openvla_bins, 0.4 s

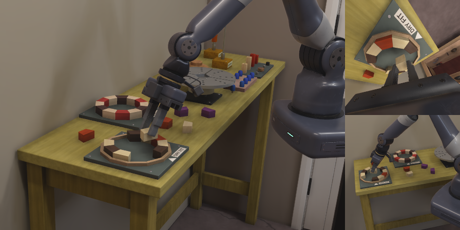R -60 35 1246, -40 91 7, 61 32 -73, 25. Base. Camera 552, 5 -93 -35

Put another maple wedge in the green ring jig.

132 147 100 129 129 128 46 128 128 128
